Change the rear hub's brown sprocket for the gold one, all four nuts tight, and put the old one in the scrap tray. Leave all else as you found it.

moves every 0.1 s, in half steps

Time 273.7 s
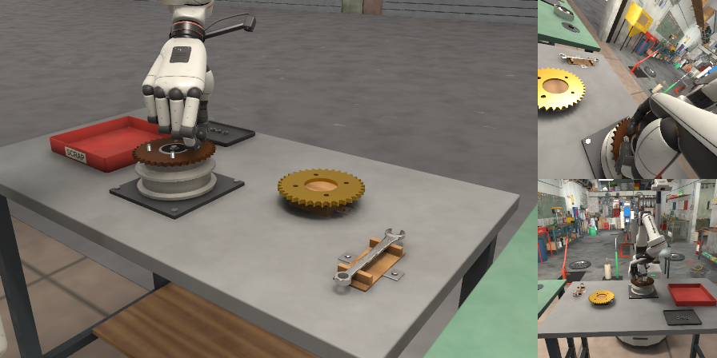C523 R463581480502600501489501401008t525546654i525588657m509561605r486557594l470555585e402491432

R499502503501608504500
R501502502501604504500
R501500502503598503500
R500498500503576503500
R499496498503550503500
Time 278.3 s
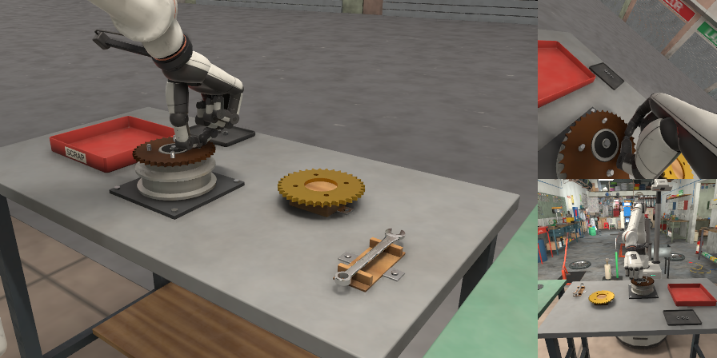C523 R465581480501600500547500588000t525551654i526580657m509564589r486561579l469560572e379471393

R500500500503454501500
R500500500501448502500
R500500500501438502500
R500500500501430502500
R500500500501422502500
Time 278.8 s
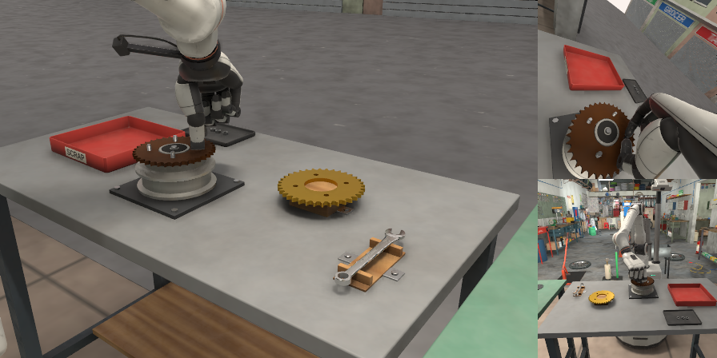C523 R465581480502600500499500600000t525551654i526580657m509564589r486561579l469560572e390473398

R500500500501414502500
R498500501499408504500
R498500501499408504500
R497502499498424505500t500506498
R499502498497444503500
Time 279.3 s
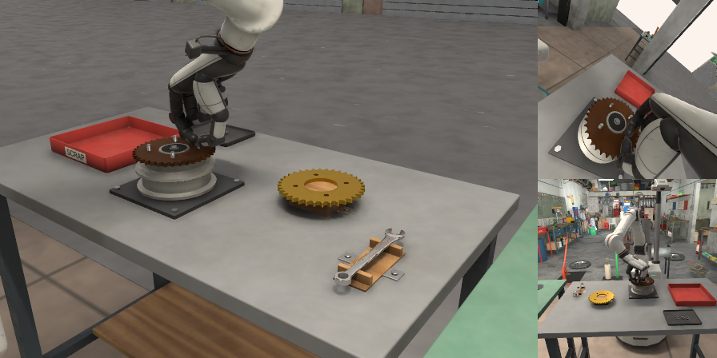C523 R465581481502600501424500565000t525551654i526579657m509564589r486561579l469560572e408483410

R499502498497470503500
hold
hold
R499500498t500504499
R499498498t500502499i500498499
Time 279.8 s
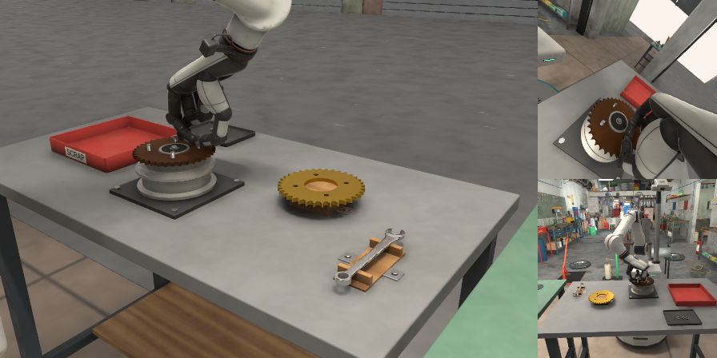C523 R465581481500600500419500559000t524551654i526580657m509564589r486561579l469560572e411486412

Rt500499500i500501500
R499498498500502500500
Rt500498500i500502500
R499498498500504500500t500497500i500503500
R499498498500520500500t500495500i499507500m500499502r500499501l500499501
R501498496500542500500t500497500m500499508r500498506l501498505
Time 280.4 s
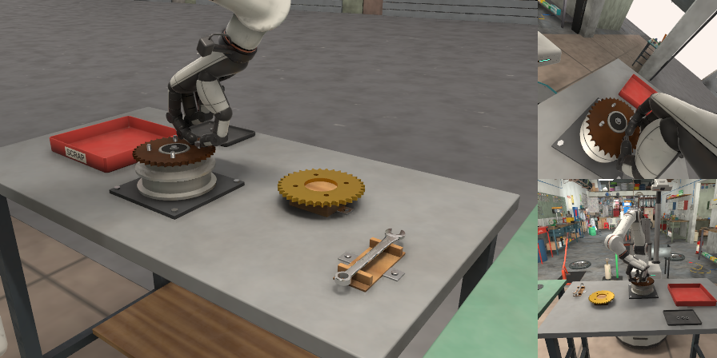C523 R465581481500600500423500564004t524548654i526584657m509563589r486561579l469560572e410485411

R501498496502572499500m500499508r500498505l500498504
R501498496502594499500m500500509r500498509l501498508
R500496494504600499500m500500508r500499506l500499505
R501496496503594497500t500500501m500499508r500500505l500500504
R501496496503586497500m500500503r500500503l501500502
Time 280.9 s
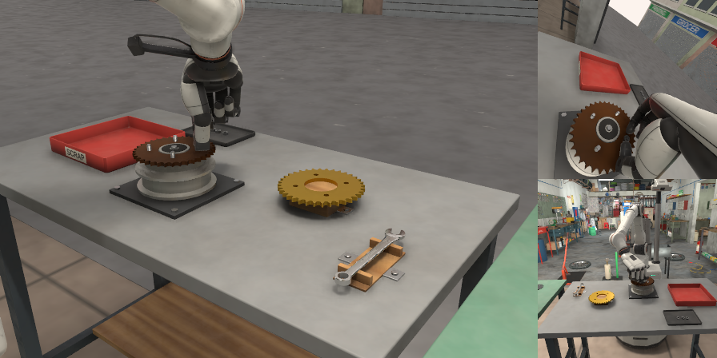C523 R465581480498600500493500600008t524546654i525588657m509562603r486558590l469557581e393475400

R498496494502578495500i500499500m500500503r500500503l501500502
R498498494502564495500l501500502
R497498497501554496500r500499502l500499502
R499496498501548496500
R497496499501540496500
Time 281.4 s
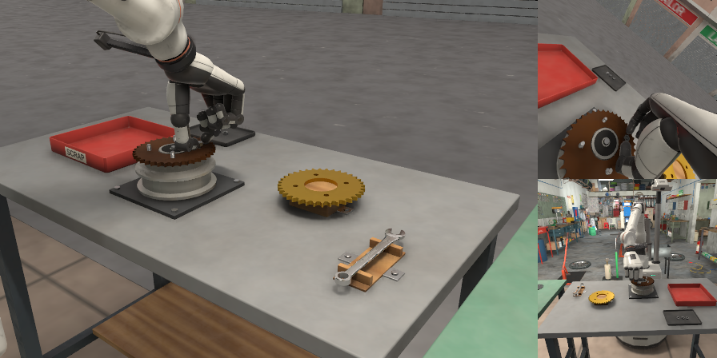C523 R465581480500600502551499586007t524546655i525588657m509562606r486557593l469556584e379471393

R497498499501534497500l501500501
R499498498499532498500
R499498498499528498500
R497498499499526498500
R497498499499528498500
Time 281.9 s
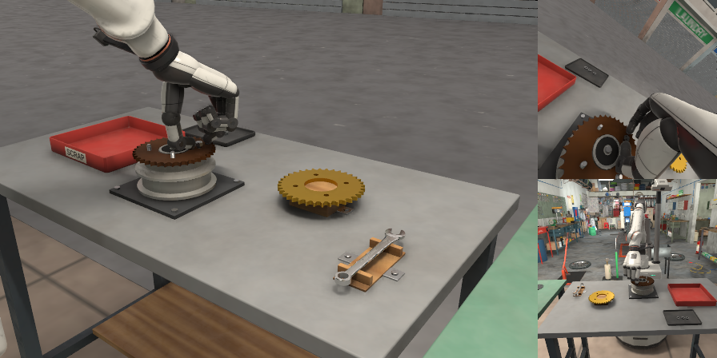C523 R465581480500600502574498567007t524546655i525588657m509562606r486557594l470556585e375470391

R500498500499528498500
R499498498499530498500
R497500499497532499500
R497500499497538499500
R499500498499546498500
